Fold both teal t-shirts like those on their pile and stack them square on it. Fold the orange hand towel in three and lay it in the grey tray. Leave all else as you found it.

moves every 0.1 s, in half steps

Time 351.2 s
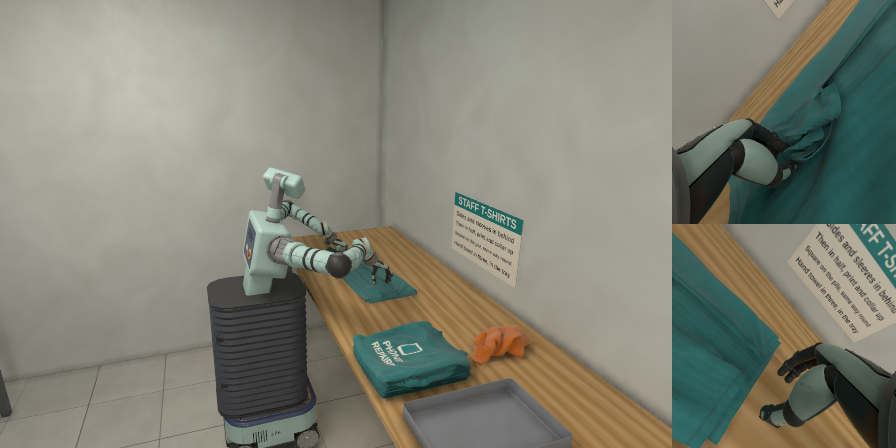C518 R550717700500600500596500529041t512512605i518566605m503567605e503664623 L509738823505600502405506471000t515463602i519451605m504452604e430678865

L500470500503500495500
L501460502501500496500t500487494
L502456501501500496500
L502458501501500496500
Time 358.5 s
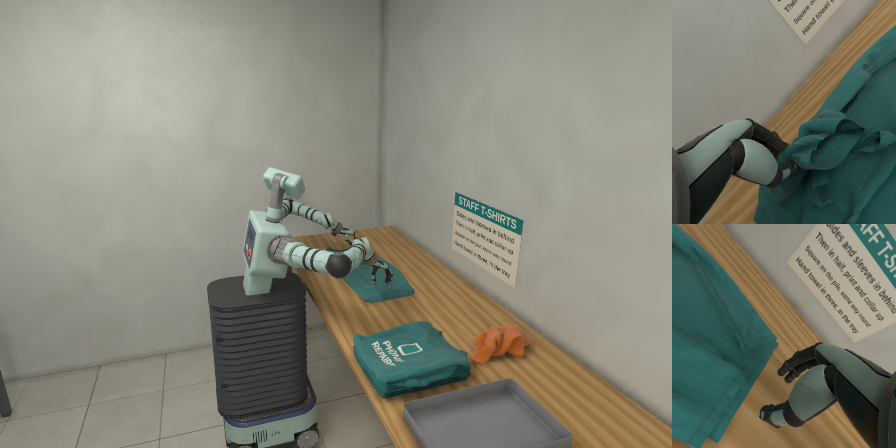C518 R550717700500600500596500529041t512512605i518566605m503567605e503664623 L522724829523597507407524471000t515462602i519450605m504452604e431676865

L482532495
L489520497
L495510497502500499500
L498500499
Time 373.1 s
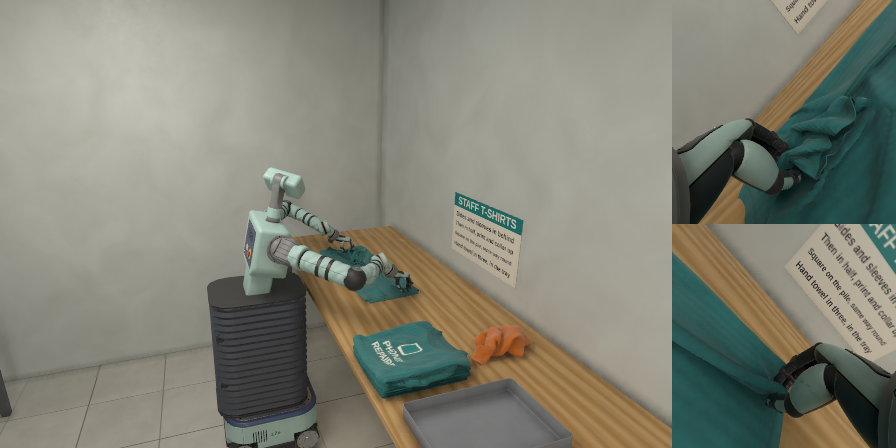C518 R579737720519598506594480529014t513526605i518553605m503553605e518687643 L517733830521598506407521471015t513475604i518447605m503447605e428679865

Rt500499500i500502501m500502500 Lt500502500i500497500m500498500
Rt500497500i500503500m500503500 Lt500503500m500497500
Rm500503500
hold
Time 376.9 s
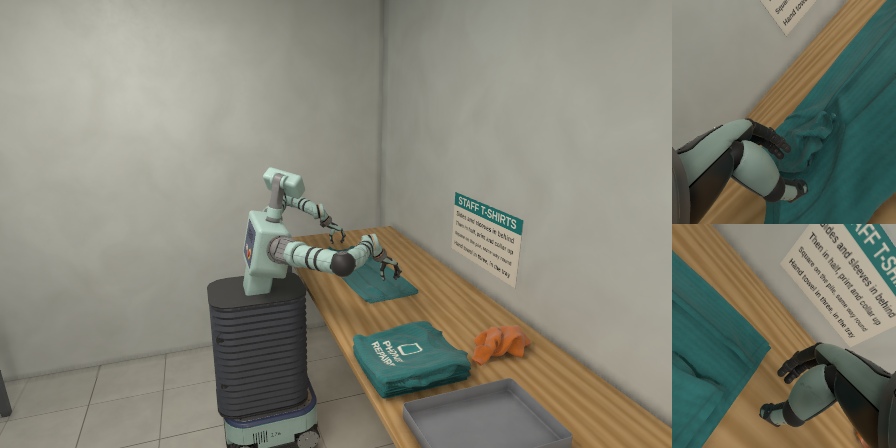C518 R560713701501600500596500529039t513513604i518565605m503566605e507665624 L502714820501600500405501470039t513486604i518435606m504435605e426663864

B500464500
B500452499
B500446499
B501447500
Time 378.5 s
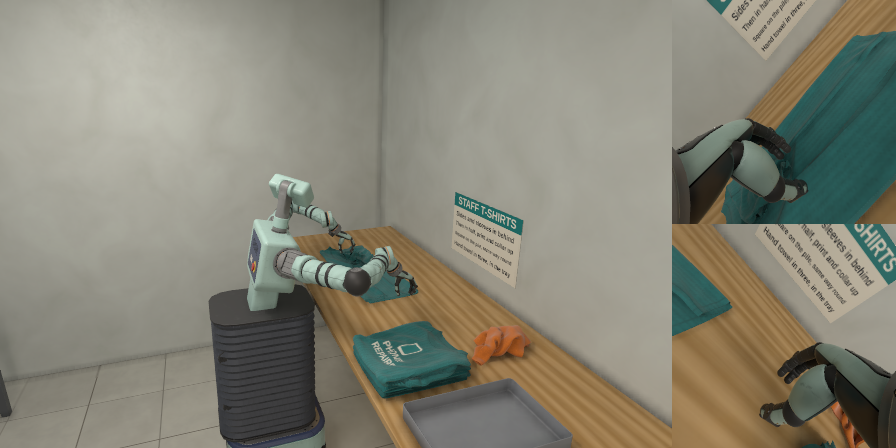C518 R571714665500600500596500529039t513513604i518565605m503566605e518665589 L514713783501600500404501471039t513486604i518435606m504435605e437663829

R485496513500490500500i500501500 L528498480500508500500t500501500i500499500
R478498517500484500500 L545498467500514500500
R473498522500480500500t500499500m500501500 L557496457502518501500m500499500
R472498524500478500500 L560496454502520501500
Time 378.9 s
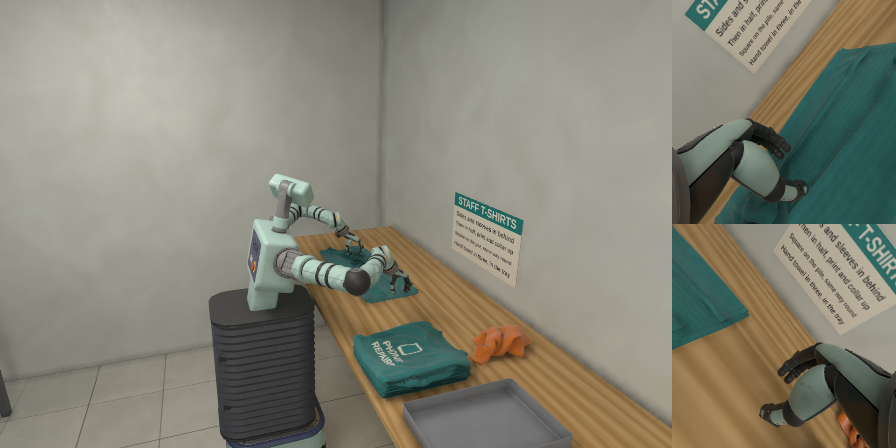C518 R566714670501600500591500542040t513513604i518566605m503566605e518665590 L525713776499600501402499482040t513487604i518435606m504434605e449669827

R472498524502476499500i500501500 L560498454502520499500t500501500i500499500
R470500525502476499500 L559498452502522499500
R470500525500476500500t500499500 L558498453502524499500t500501500m500499500
R470500527500474500500 L559498452502524499500
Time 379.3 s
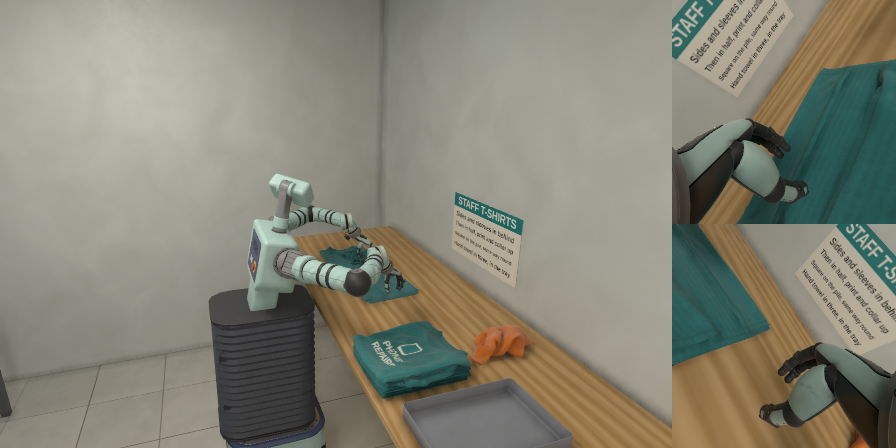C518 R560714675501600500581499558041t513512604i518566605m503566605e518666590 L539714766498600503400498499042t512488604i518434606m504433605e465674821

R470500527502472499500i500501500m500501500 L560500454502524499500t500501500i500499500
R470500527502472499500 L558500453501526498500
R471500529502472499500t500499500 L557500451503528497500t500501500m500499500
R473502528502470499500 L557500451504530499500
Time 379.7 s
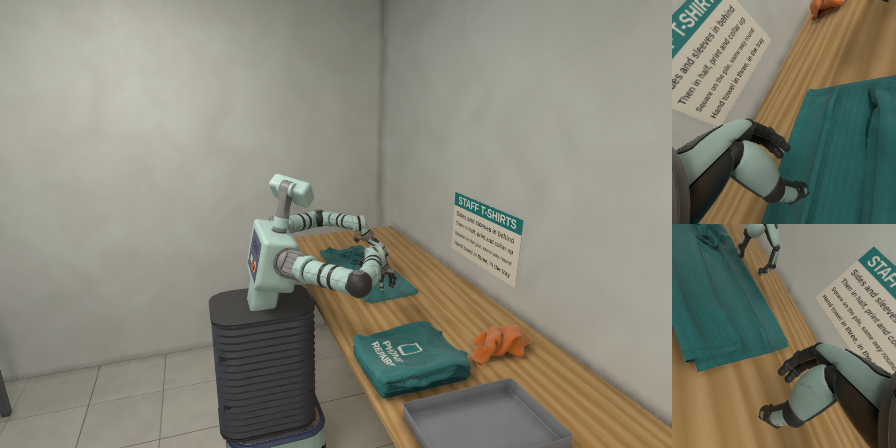C518 R554715682501600501567498574043t513512604i518567605m503567605e520668591 L553714755499600506402498520043t512489604i518433606m504432605e478678812

R473504530502470499500t500499500i500501500m500501500 L555500450504532499500t500501500i499499500
R475504530502468499500t500499500 L553502450505532496500
R476502532502466499500t500499500i500501500 L553502450505534496500t500501500i500498500m500499500
R476504532502468499500t500499500 L548502449503534497500i500499500
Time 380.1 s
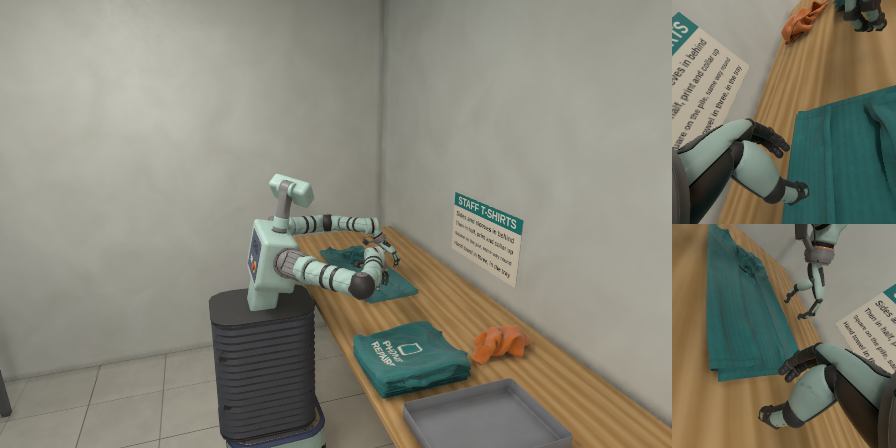C518 R548716689501600503546497589045t513511604i518568605m503568605e522671594 L565716744501600510410496544045t512489604i518432606m504432605e488680801

R479506531502468499500t500499500i500501500m500501500 L545504452503534497500t500501500i500499500
R481508530502468499500 L540508456505534496500
R481512528502468499500t500499500i500501500 L536512457505534496500t500501500i500499500m500499500
R482518526502468499500 L532518460505534495500
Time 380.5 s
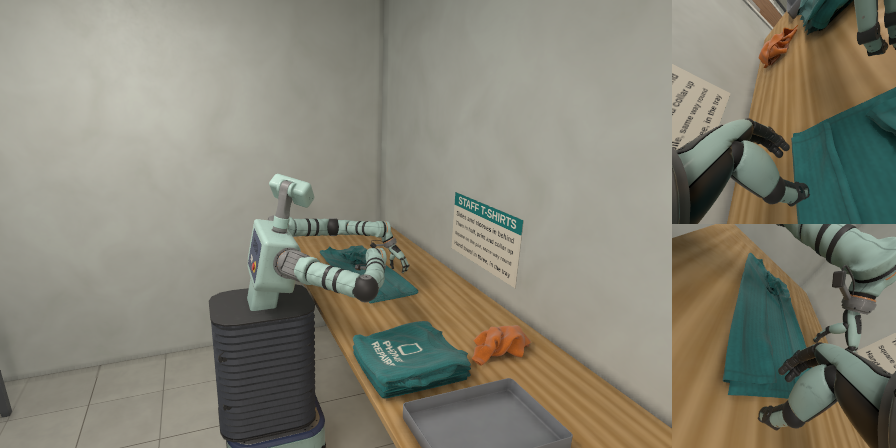C518 R545720695501600504523496597046t513510604i518569605m503569605e525675598 L574719733504599513425495566046t512490605i518431606m504431605e496682788

R484522525502468499500t500499500i500501500m500501500 L531522462507534494500t500501500
R486524525502470499500 L528526465507534494500
R488524524502470499500t500499500 L526528466505532495500t500501500i500499500m500499500
R488526524502470499500 L522530467504532493500
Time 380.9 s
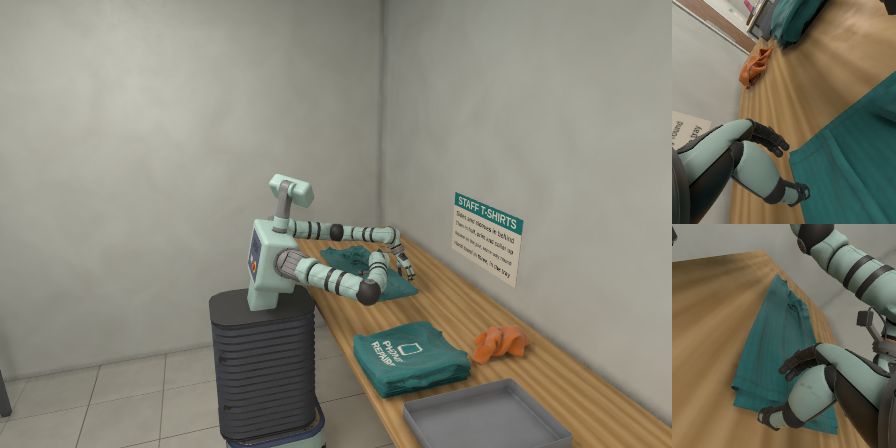C518 R542726700500600506499494600048t513509604i518570605m503569605e528681603 L582725725511598515444494583048t512491605i518430606m503430605e501685775

R487526522502472499500 L519528470504532493500
R490518517502480499500 L513522478505526495500
R495510512502488499500 L505512486503516495500
R495504505500492500500 L498504494
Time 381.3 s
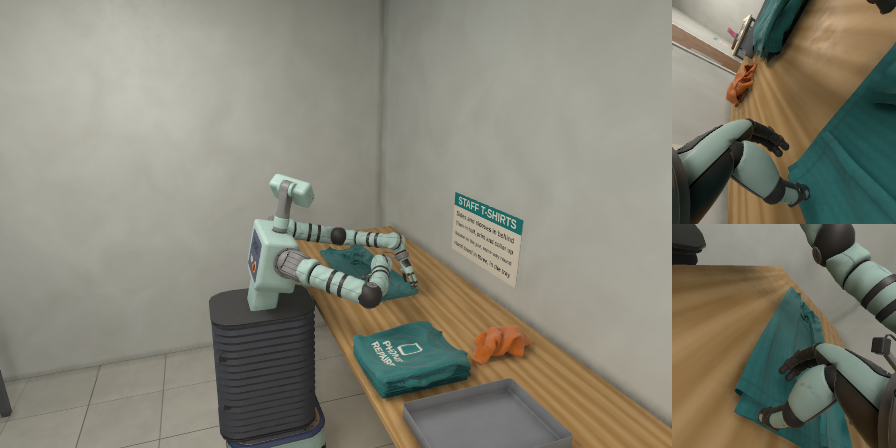C518 R541730703499600507484493599048t513509604i518570605m503570605e530686607 L585730721517597515459493591049t512491605i518430606m503430605e503687765

R497498503 L496498501499502498500
L496496501
hold
R498498501 L496498501
R498502501 L496502501
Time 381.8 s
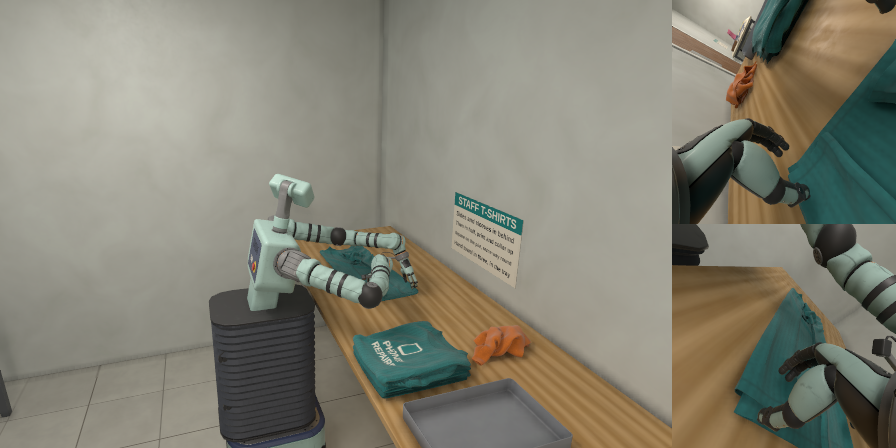C518 R541730704499600507484493598048t513509604i518570605m503570605e530686608 L585730721518597515459493591049t512491605i518430606m503430605e503687765

R498508501 L496508501
R498516501500498500500 L498516501502502499500
R498522501 L498520501502504499500
R500524500500498500500 L498522501
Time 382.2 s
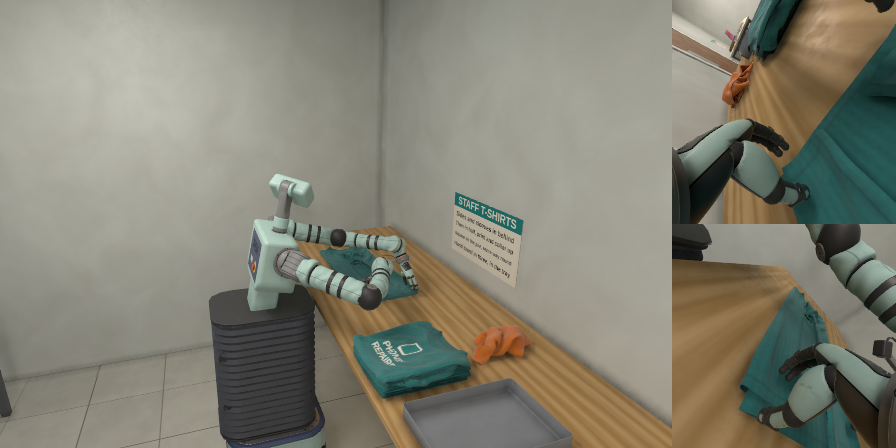C518 R541734704498600507483493598048t513509604i518570605m503570605e529689608 L585734721518597515461493592049t512491605i518430606m503430605e502688763

R501522502 L498520501500502500500
R499516502499498498500 L496514499
R498508501 L496508501500502500500
R498502501
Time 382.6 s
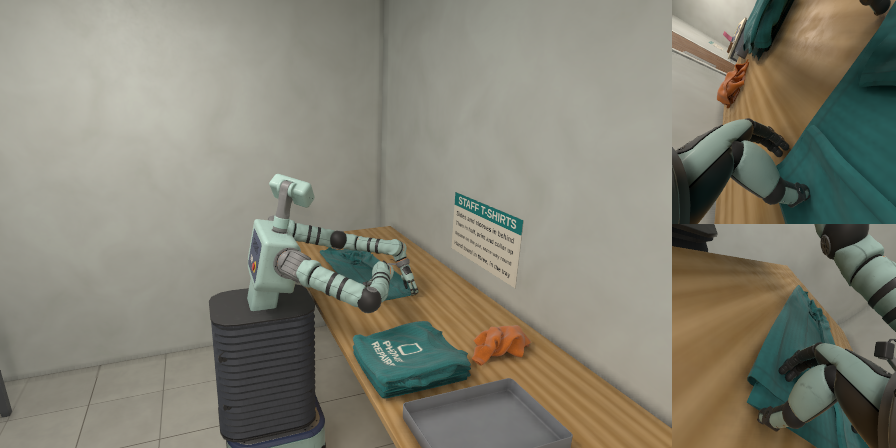C518 R541738704499600507481493598048t513509604i518570605m503570605e529691608 L586739720518597515462493592049t512491605i518430606m503430605e502690760

hold
hold
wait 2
L492496502
hold
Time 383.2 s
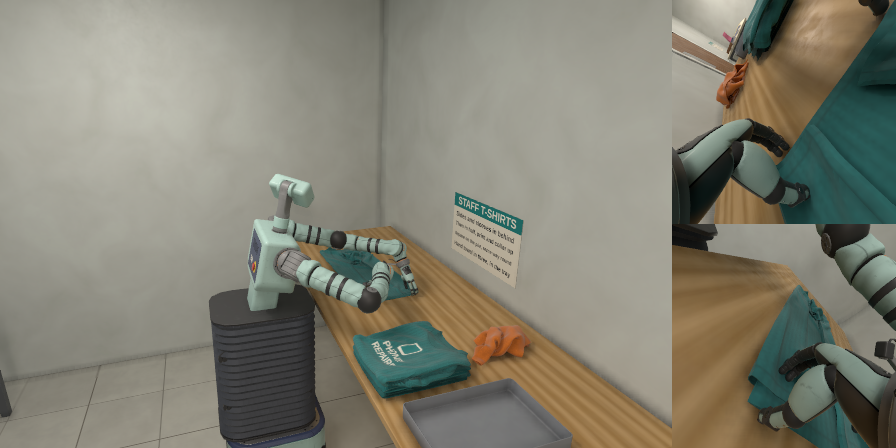C518 R541739704499600507481493598048t513509604i518570605m503570605e529692608 L585739720518597515462492592049t512491605i518430606m503430605e502690761

hold
L494496502
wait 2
R498498501
R498500501 L496500501
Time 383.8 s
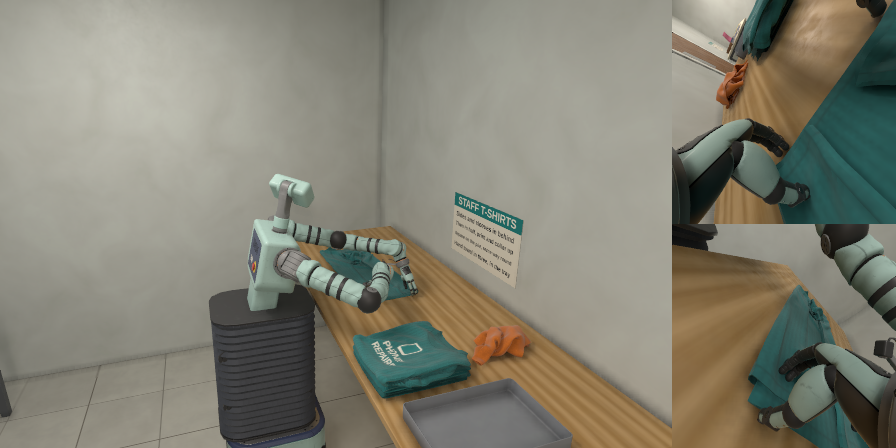C518 R542739703499600507481493598048t513509604i518570605m503570605e529692608 L585739720518597515462493592049t512491605i518430605m503430605e502690761

R496502501 L497502503
L497504503
R499502502t500504500i500498500m500499500 L497504503t501498500i500501500m500501500
R499504504t500509500i500495500m500497500 L495504505t501492500i500505500m500503500
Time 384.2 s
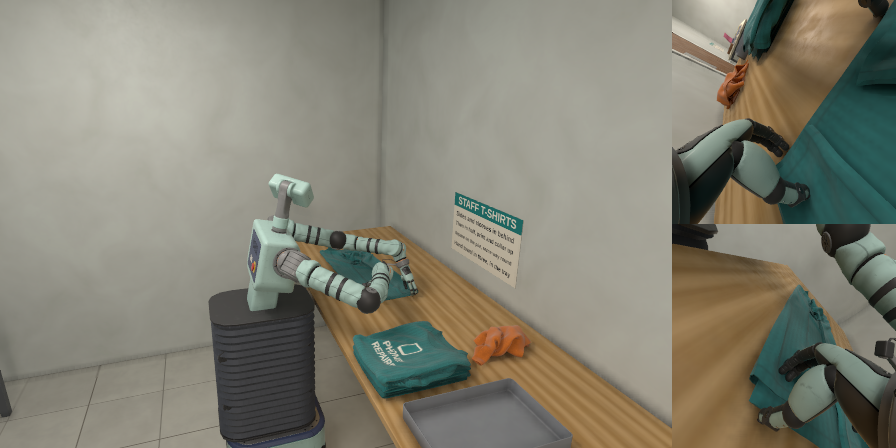C518 R541739704499600507481493598047t513509604i518569605m503569605e529692609 L585739720518597515462493592048t512490605i517430605m503430605e502690760

R499504504t501516498i500490499m501495499 Lt501486498i500509499m500505499
R497504505t502524495i499486498m501492498 L496504507t501479496i500515498m500507498
R498504507t502524494i499486497m500491498 Lt501478494i500518497m500509498
Rt501515496i500489498m500492499 L496502507t501485496m500508499
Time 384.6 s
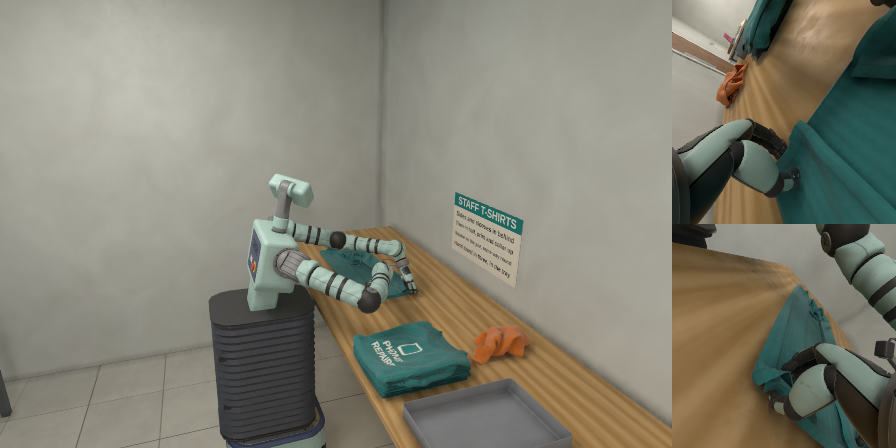C518 R541740705499600507481493598014t514532600i517557603m504560603e529692609 L585740721518597515462493592015t513469601i517445603m504439603e502690761

R499500502t500505499m500494500 L493500506t501492498i500508499m500507500
R497500503500500500500t499497502i500497500m500497501 L495500505t500500501i500502500
R497502503t499495503i500499501 L495502505t500503502i500500501m500502501
R497502503t499494502i500500501m500499501 L495504505t500508503i500497502m500499501
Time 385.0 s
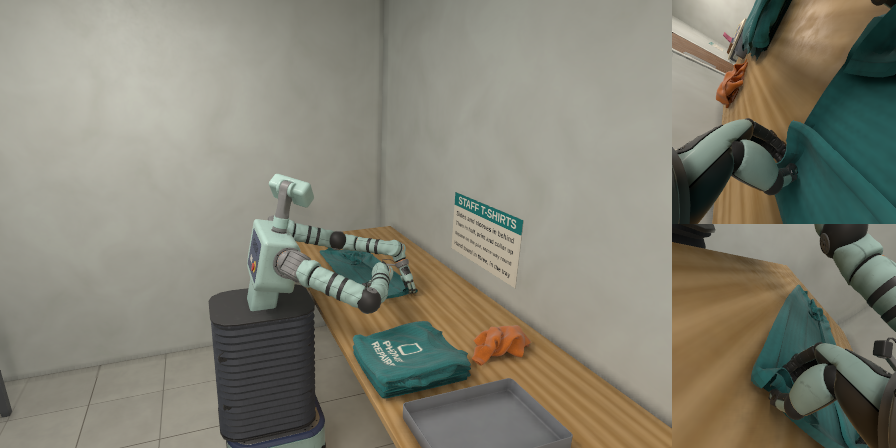C518 R541740705499600507482493598012t514530602i517553603m503556604e529693610 L585740722518597515462493592009t513467601i517448603m504444604e502691762

R497502503t499496502 L496504507t499511503i501495502
R497504505t500497501i500501501 Lt499511503
Rt500502500i500499500m500498500 L496506507t500507503i501497502m500501501
R497502505t501505499i500498500 L496506507t500500501i500498501m500500501
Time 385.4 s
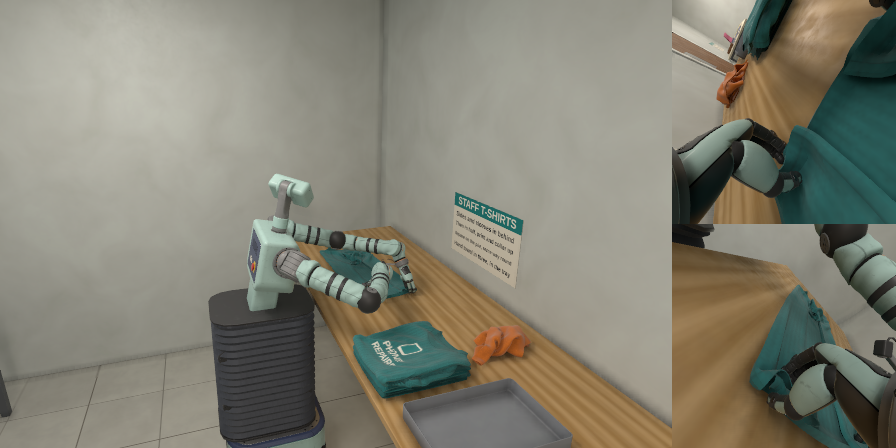C518 R541740706499600507482493598012t513528603i517551603m503554603e529693610 L585739722518597515462493592019t512476604i517446605m504443605e502691762

Rt501511497i500495499m500497500 L496506507t501491498i500503499m500502499
R497502505t502516494i500491498m500495499 L494506508t502482494i500510497m500506498
Rt502516494i500491497m500495499 Lt502485495i500510497m500505498
R497502505i500491497m500495499 L495504505t503484494i500510497m500506498
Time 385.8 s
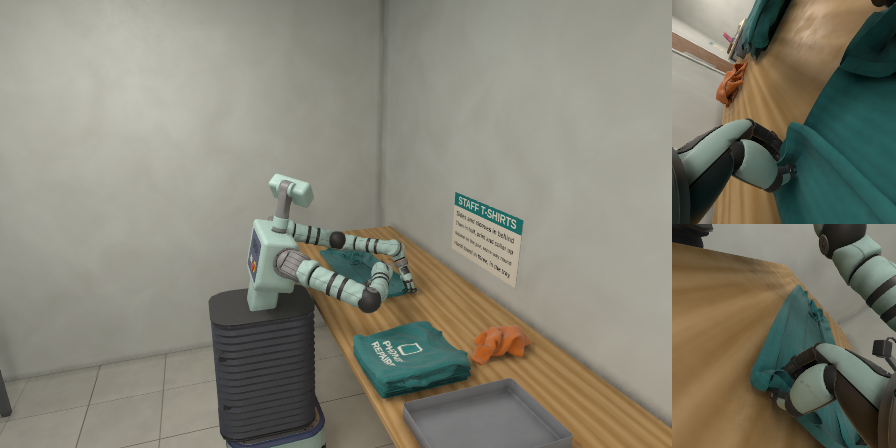C518 R541740707499600507482493598004t513533602i518548603m503551603e530693611 L584740723518597515462493592003t512465601i517451603m504447604e502691764

Rt502514494 L496504507i500508498
R497500503i499491497m500495499 Lm500504499
R497502505t502515494 L496504507t502488495i500510497m500505499
R498502507i499490497 L494504510
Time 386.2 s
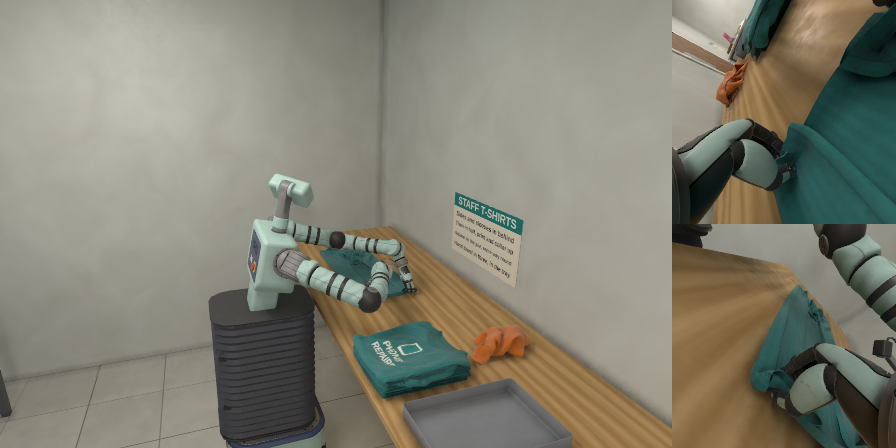C518 R541740707499600507482493598003t513533602i518548603m503550603e530693611 L584740724518597515462493592002t513464601i518451604m503448604e501692764

Rm501495499 L494506510t502487494i499511496m500505498
R497502505t502516494 L496506507t502486494m500506498
R497504505i499490496m500495499
Rt503517493i499489496m500494498
Rt503518493
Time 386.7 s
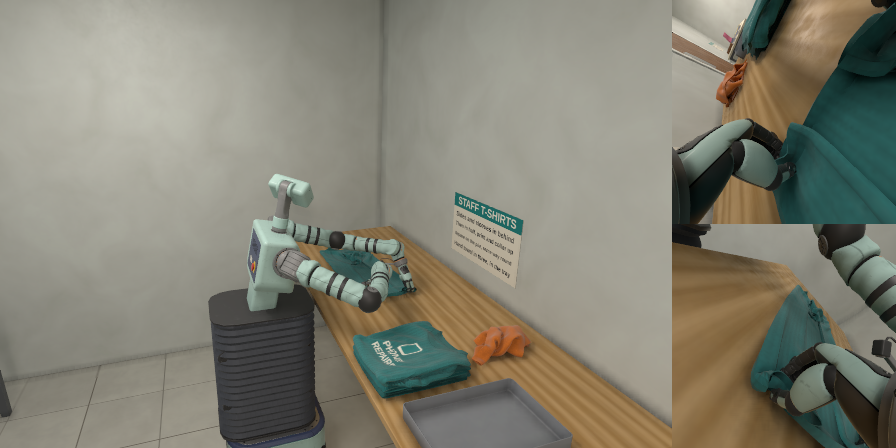C518 R541739708499600507481493598002t512533603i517547604m504549604e530693612 L584740724518597515462493592001t512464602i517451604m503449604e501692765

hold
R499504502
Rt503518492i500488495m500494498
hold
Ri499488495
Rt502519492
hold
R499498502 L498498507
R497488505498498501500 L496488509499500498500
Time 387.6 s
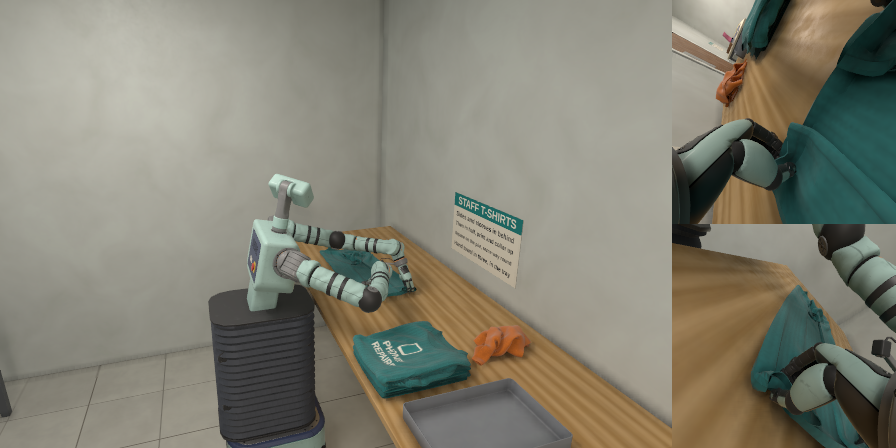C518 R541739708499600507481493598002t512533603i517548604m503549604e530693612 L584739725518597515462493592001t512464602i517451604m503449604e501692765

R494470510i500487495m501493498 L494470510498500499500i500512496m501506498
R490452515496498499500 L491450513498500499500t502492497i500507498m501504499
R488444518 L488440516498500499500t501497500i500504500m500502500
R489444520t503520491m500493497 L487442520498500499500t501496499i500504499
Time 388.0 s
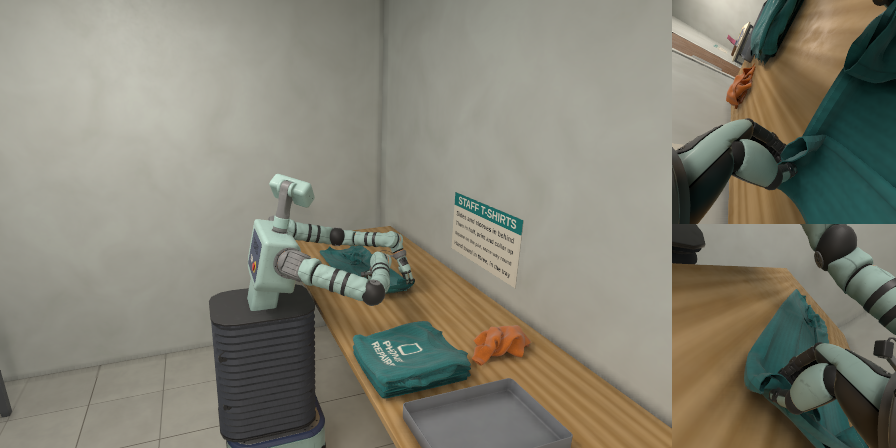C518 R539729711499600504480495598002t513533604i518547605m504548605e533687615 L583729728519597513462495592002t513465603i517452605m503449605e501690772

R489446522498500501500i499487495 L489446522498500499500t501493498i500506498m500503499
R490448524 L490448524
R489448526498500499500m500493497 L489448526498500501500t501494498i500505499
R487448527496500499500i499487494 L487448527496500499500
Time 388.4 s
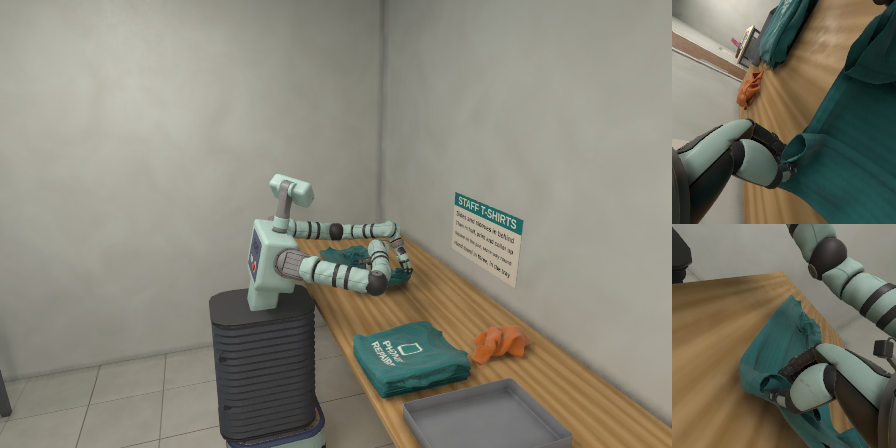C518 R537718716499600503480497598002t513532604i518547605m503548605e536681620 L581718733520597512462497592002t513465603i517452605m503449605e500686778

R487448528t502521491 L485448529496500499500
R487450528498500499500m501493497 L485450529496500499500i500505498
R488450530498500499500 L487450528t501493498m500503499
R486450531498500501500 L488452530
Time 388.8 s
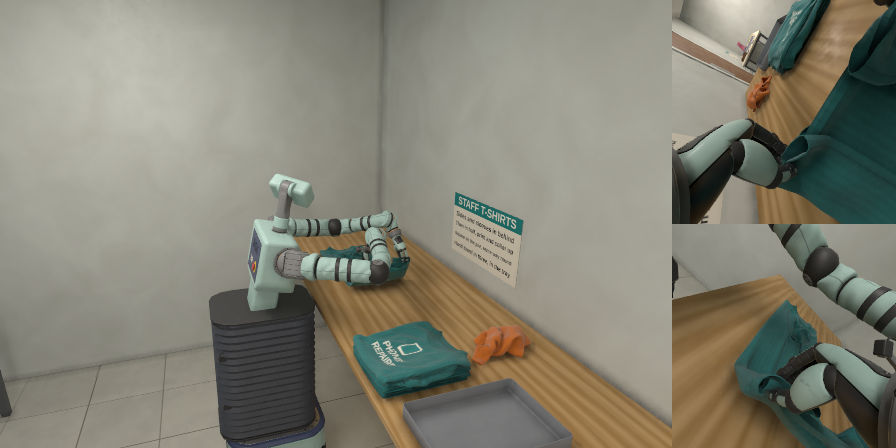C518 R535707723500600500480500598002t513532604i519546605m504548605e538673627 L578707740521597509462499593002t513466603i518452605m503450605e498682785

R486452531 L486454533
R487454535 L484454533
R485456535 L482454534
R483458538 L483458538
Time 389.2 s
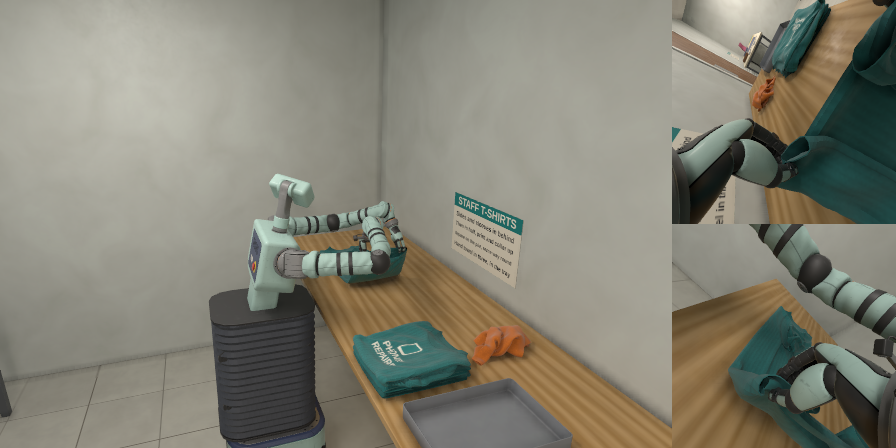C518 R532697731499600500480500598002t513532604i519546605m504548605e539667635 L575697747521597509462499593002t513466604i518452605m503450605e496677790

R483460538 L484460540
R483462538 L484460540
R484466533 L484466533
R488476524 L488476524
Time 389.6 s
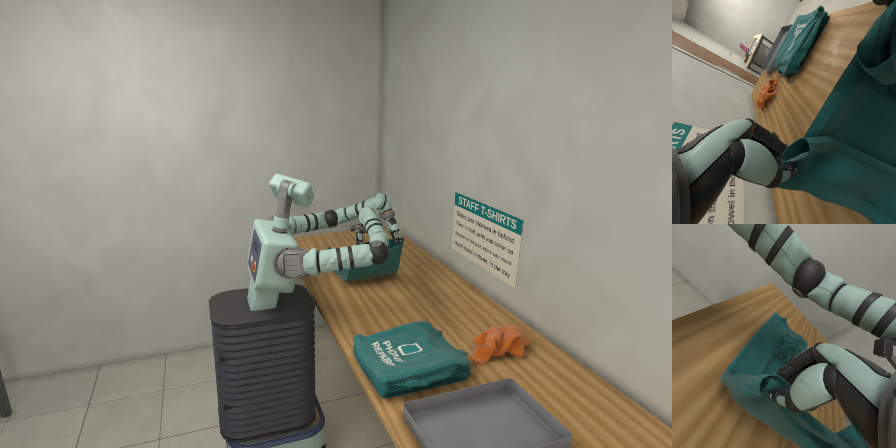C518 R529690739499600500480500598002t513532604i519546605m504548605e539661644 L572690755521597509462500593002t513466604i518452605m503450605e493673795

R494486514 L491484513500500500500
hold
hold
R497498497
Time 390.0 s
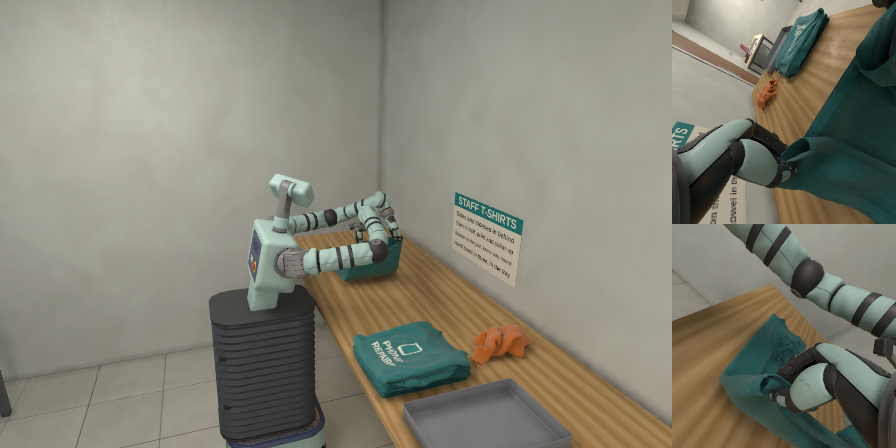C518 R529689740499600500480500598002t513532604i519546605m504548605e539660646 L572689757521597509462500593002t513466604i518452605m503450605e492673796

hold
hold
L498498499
L499498496
L499498496
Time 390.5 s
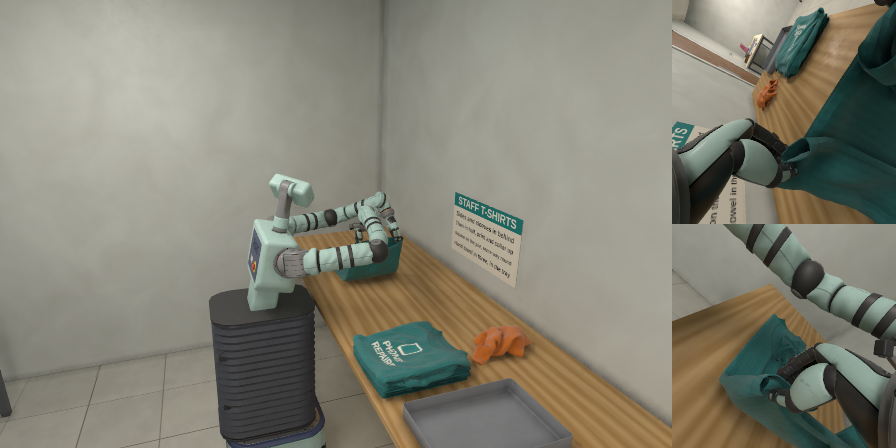C518 R529689740499600500480500598002t513532604i519546605m504548605e539660646 L572689756521597509462500593002t513466604i518452605m503450605e492673796

L499498498
hold
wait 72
B500501500
B500508500
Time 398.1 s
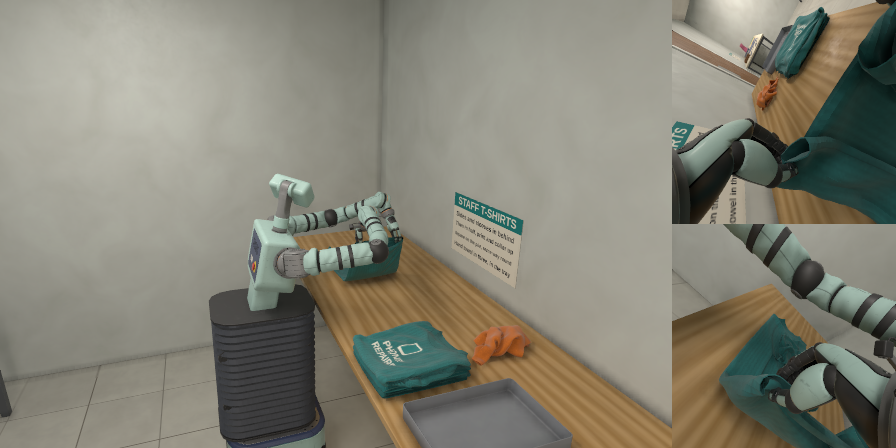C518 R529689740499600500480500598002t513532604i519546605m504548605e539660646 L572689756521597509462499593002t513466604i518452605m503450605e492673796

B499519500
B498532500
R493496512498500499500 B497543500
Lm500503499 B497552499
